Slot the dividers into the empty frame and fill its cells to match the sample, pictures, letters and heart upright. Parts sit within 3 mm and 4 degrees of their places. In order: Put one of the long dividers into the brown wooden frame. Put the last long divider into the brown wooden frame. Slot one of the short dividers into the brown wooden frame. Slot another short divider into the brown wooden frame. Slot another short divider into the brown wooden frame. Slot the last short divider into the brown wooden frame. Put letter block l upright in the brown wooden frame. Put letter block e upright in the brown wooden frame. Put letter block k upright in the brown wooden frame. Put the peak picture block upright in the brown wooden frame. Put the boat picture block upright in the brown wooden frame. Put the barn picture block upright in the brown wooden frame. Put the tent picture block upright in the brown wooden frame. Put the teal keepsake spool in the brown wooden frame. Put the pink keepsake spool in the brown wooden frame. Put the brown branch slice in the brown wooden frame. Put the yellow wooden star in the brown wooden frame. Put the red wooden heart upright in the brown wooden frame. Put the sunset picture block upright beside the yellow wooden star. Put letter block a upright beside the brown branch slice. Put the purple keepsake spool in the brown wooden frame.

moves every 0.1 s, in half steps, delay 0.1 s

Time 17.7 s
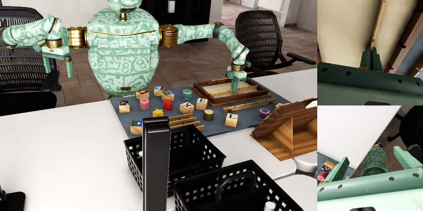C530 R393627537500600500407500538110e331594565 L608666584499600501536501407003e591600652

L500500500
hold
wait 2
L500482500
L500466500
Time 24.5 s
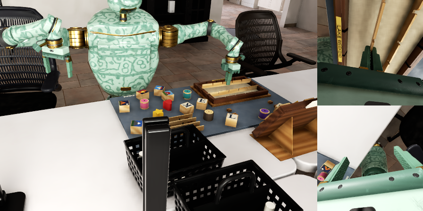C530 R393627537500600500407500538110e331594565 L603662598497600498537500407003e582601668

L500512500502500497500
L500510500
L500510500
L500510500
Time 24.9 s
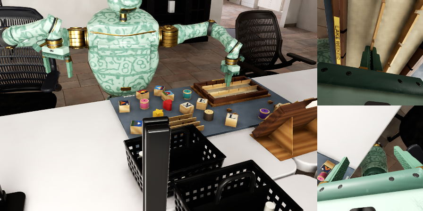C530 R393627537500600500407500538110e331594565 L603664598498600500537501407003e582601667

L502510501500500500517
L500508500e501508498
Le501508498
hold
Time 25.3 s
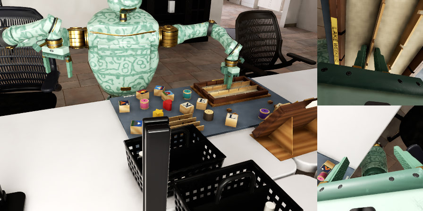C530 R393627537500600500407500538110e331594565 L603666598498600500537501407020e583601667

hold
L501496503
L501480503
L499464502
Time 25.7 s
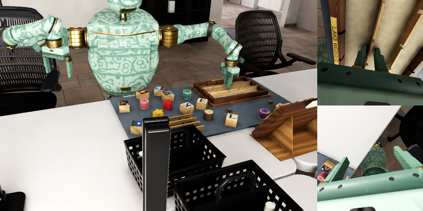C530 R393627537500600500407500538110e331594565 L603666598498600500537501407020e583602667

L498462499
L494468494
L483480478
L470490458e521500471
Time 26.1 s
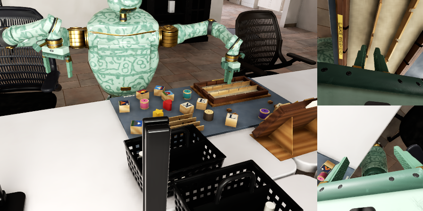C530 R393627537500600500407500538110e331594565 L601658596498600500537501407020e583599666

L453494433e533502447
L441492413e541500427
L431492403e544500407
L429490399e542508396
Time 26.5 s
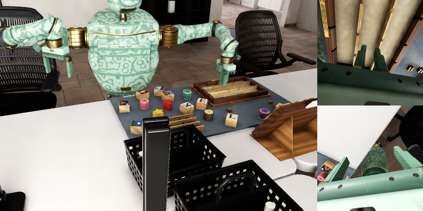C530 R393627537500600500407500538110e331594565 L591657582499600501537501407020e589599656

L429492399
L429494399
L429496399
L428496396
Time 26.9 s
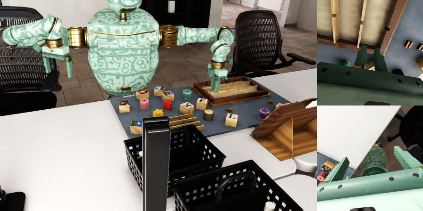C530 R393627537500600500407500538110e331594565 L576655560499600501536501407020e596601632

L428496396
L430498397e483510373
L430500397498498499500
L430502397
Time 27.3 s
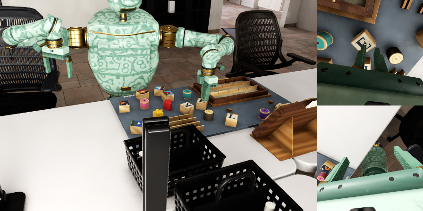C530 R393627537500600500407500538110e331594565 L561655538499600501537501407020e595605605

L429504399498500499500
L430506397
L430508397
L433508399
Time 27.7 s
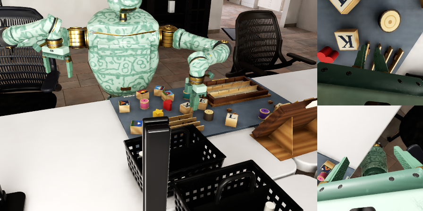C530 R393627537500600500407500538110e331594565 L546656516500600502537501407020e584607580

L438508407
L447508419
L463506442
L480504464
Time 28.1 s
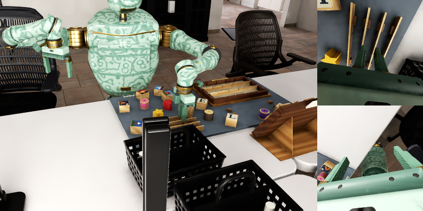C530 R393627536500600500407500538110e331594565 L532658498501600502537501407020e568608562

L495502482
hold
L502500501
hold
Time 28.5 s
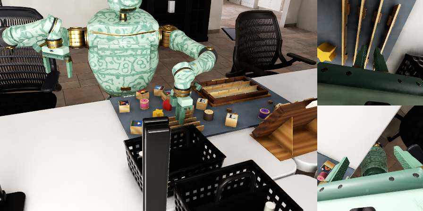C530 R393627537500600500407500538110e331594565 L531659494501600501537501407020e563608558

hold
hold
L502498501
hold
L502498501
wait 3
L502514501
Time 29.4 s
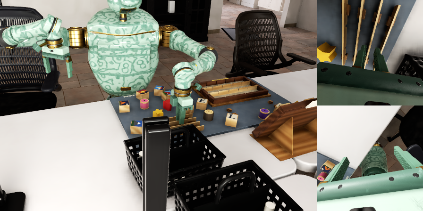C530 R393627537500600500407500538110e331594565 L531659494501600501537500407020e564609558

L503530502
L502538504
L501536503
L499526502
